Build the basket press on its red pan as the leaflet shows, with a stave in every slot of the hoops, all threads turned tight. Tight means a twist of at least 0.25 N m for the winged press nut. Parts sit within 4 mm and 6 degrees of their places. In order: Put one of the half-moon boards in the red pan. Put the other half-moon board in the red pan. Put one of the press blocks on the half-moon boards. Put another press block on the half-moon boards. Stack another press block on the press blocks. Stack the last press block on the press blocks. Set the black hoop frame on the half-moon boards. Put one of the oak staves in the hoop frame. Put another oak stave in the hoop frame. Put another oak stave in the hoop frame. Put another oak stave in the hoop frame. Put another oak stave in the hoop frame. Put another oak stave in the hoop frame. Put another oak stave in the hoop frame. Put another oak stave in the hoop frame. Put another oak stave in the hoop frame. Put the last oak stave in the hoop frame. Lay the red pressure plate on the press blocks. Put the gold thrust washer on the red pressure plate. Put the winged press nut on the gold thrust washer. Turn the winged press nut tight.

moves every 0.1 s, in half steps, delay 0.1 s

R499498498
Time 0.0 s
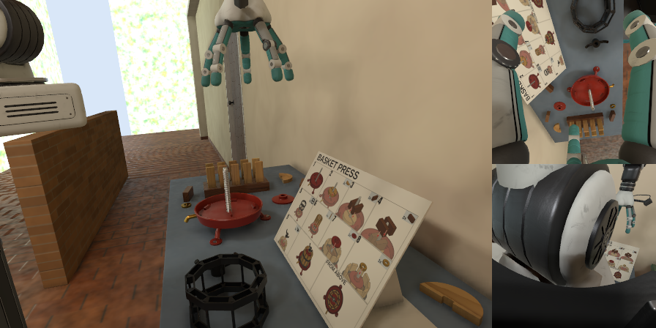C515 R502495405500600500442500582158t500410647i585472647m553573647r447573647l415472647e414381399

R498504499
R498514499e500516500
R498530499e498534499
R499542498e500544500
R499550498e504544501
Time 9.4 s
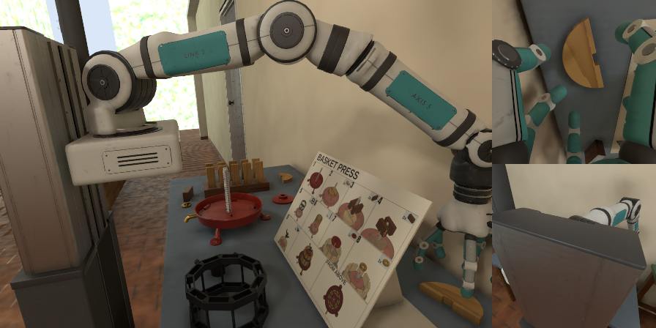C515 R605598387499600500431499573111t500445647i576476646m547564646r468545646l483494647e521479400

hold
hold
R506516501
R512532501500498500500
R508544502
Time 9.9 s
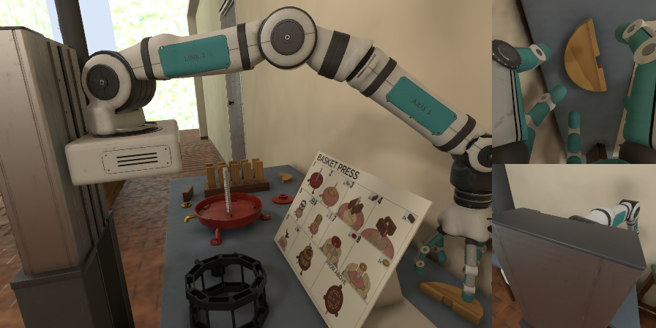C515 R606601387499600500431499572111t500445647i576476646m547564646r468545646l483494647e522484400

R504544501
R500538500
R500526500
R498512500
hold
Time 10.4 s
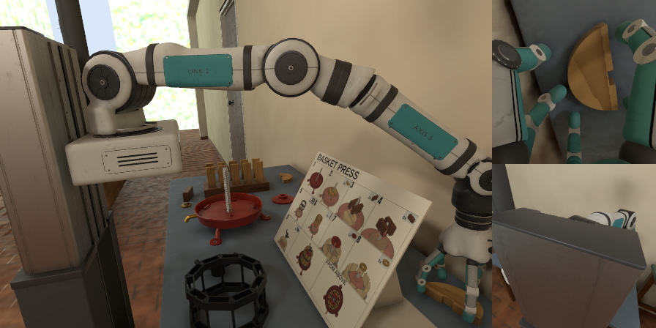C515 R607611387499600500431499572111t500445647i576476646m547564646r468545646l483494647e522493400

hold
hold
Ri492502501m495494501l506502500
hold
Ri493502500m495494500
Ri495502500m497496500l507502499
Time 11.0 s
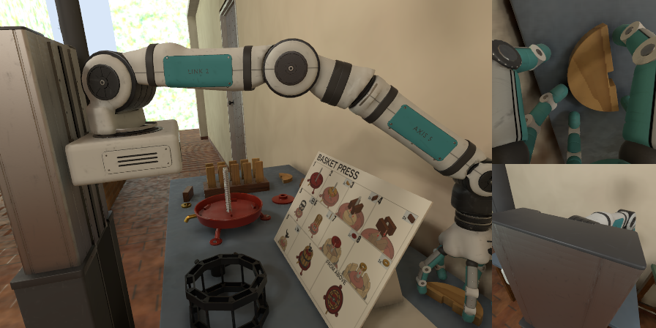C515 R607611387499600500431499572107t500445647i569477647m543560647r468545646l487496647e522493400

Rl507502498
Ri497501500m498498500l507502498
Ri495501500m497497500l509503497
Ri494501500m496495499l510503496
Ri492501500l512504494
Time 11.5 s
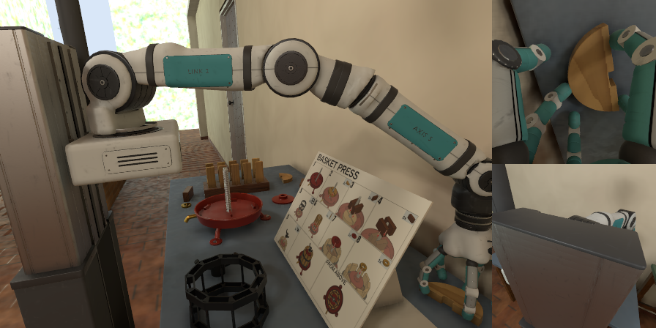C515 R607610387499600500431499572105t500445647i567479646m542557646r468545646l490497648e522493400

Ri492501500m495494500l513504492
Ri491501500m494494500
hold
R498494501
R498466501
R498430501
